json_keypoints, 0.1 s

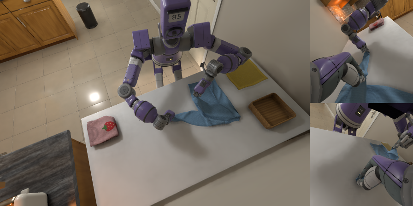R 486 -93 817, 0 0 -100, -76 65 0, 0, tips 16 40 123, 17 55 124, 7 45 63, -10 44 56. L 382 125 920, 3 -3 -100, -64 76 -4, 0, tips 15 -41 123, 17 -55 124, 7 -45 63, -10 -43 56. Base. Camera 888 -149 1833, -47 -2 -88, 13 99 -9
{"right": {"points": [486.6, -93.4, 937.3, 493.8, -99.6, 817.3, 478.7, -86.5, 817.4], "thumb": [15.8, 39.6, 123.1], "index": [16.7, 55.1, 124.2], "middle": [6.8, 44.9, 63.1], "ring": [-9.9, 43.5, 55.5]}, "left": {"points": [378.9, 129.0, 1039.7, 375.7, 132.9, 919.4, 388.6, 117.6, 920.2], "thumb": [14.7, -41.1, 122.7], "index": [16.7, -55.0, 123.9], "middle": [6.5, -45.2, 62.7], "ring": [-10.1, -43.1, 55.5]}, "base": [0.0, 0.0, 0.000]}

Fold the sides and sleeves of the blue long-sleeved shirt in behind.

{"right": {"points": [482.7, -97.4, 950.9, 490.3, -103.6, 830.9, 475.0, -90.7, 830.9], "thumb": [19.7, 72.4, 105.1], "index": [22.6, 24.0, 106.0], "middle": [6.8, 45.0, 63.1], "ring": [-9.8, 43.5, 55.5]}, "left": {"points": [378.8, 128.9, 1039.9, 375.6, 132.8, 919.6, 388.5, 117.5, 920.4], "thumb": [19.6, -72.6, 105.7], "index": [22.5, -25.0, 106.6], "middle": [6.5, -45.0, 62.9], "ring": [-10.1, -42.9, 55.6]}}
